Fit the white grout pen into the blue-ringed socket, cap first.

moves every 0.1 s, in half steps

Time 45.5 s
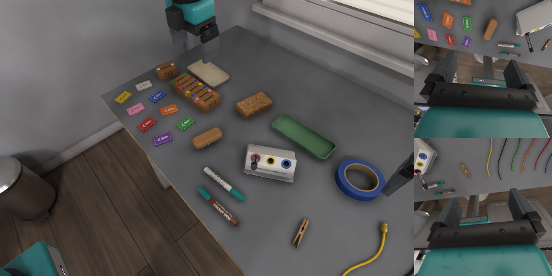C553 R573581278501600499567499426094 L493578373500600500567500426094

L500500500500500500495
L502514491500510497500
L507536478500524493495
L509552469500532490500
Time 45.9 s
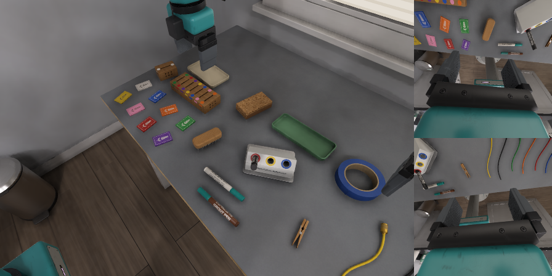C553 R573581278501600499567499426094 L494583370503600500558498419084

L507556465500534487496
L507556465500536487500
L508554463500536487495
L508556463500536487500
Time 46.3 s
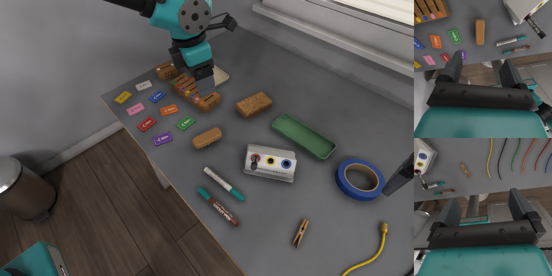C553 R573581278501600499567499426094 L495596362512599497534493406075

L507554465500536487495
L508554463499536489500
L506556462500536490495
L506556462501536488500
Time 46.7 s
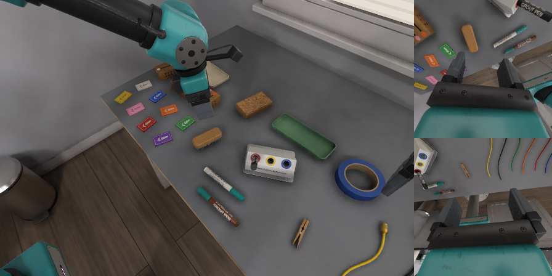C553 R573581278501600499567499426094 L497608354519598493507492401065

L506554462500536487495
L506554462500536487500
L505554464499536489496
L504556462499536489500
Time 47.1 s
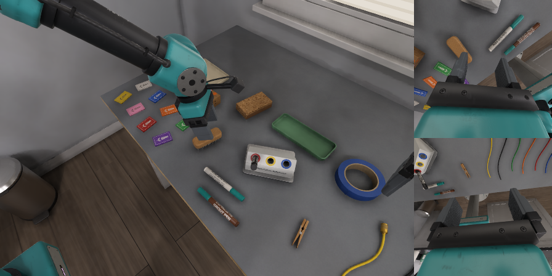C553 R573581278501600499567499426094 L498620346525596486479492403056

L505556461500536487495
L506554462500536487500
L506556462499536489495
L505554464501536488500
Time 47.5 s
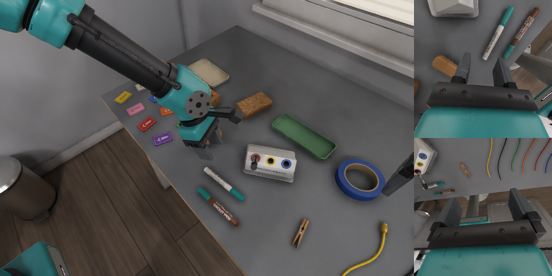C553 R573581278501600499567499426094 L499632337529593479453495412046

L505554464501536488495
L507552468499534489500
L509550472499532489500
L506536479500522493500
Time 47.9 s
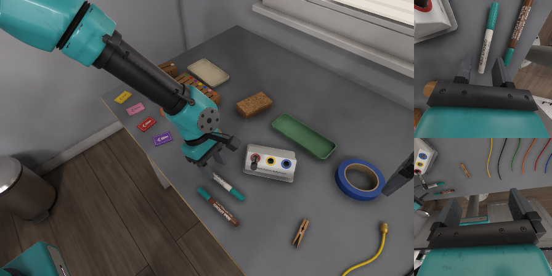C553 R573581278501600499567499426094 L501643331531591471432500426041

L502514491500510497500
hold
hold
L501502498500500500496
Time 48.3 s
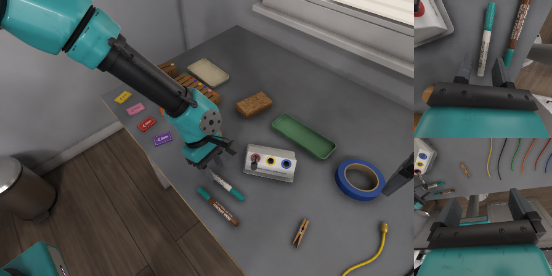C553 R573581278501600499567499426094 L501644330531591470431500428041

L505516494
L510528487500498500495
L510530487
L507526490
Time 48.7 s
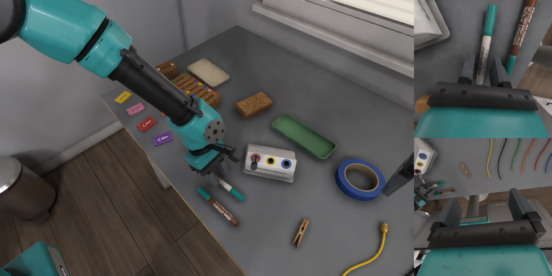C553 R573581278501600499567499426094 L503649328531591471431500427032

L504514495
hold
hold
L500500500500500500468
hold
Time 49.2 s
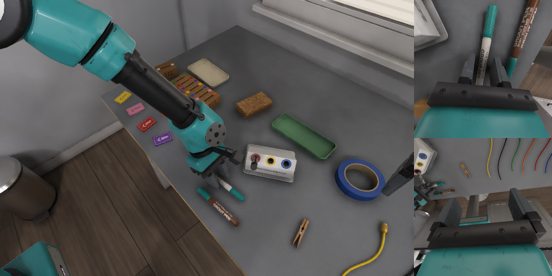C553 R573581278501600499567499426094 L503650327531591471431500427028

hold
hold
hold
hold
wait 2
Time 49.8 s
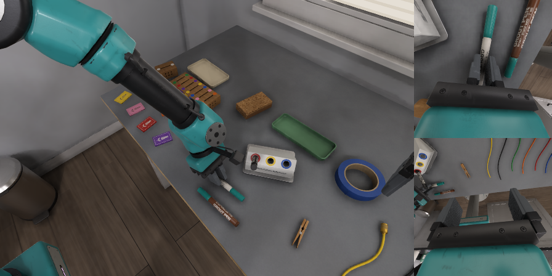C553 R573581278501600499567499426094 L503650327531590471431500427014

L505484491499490504500
L508466483497478510500
L510460477496470515500
L508464476496466515500
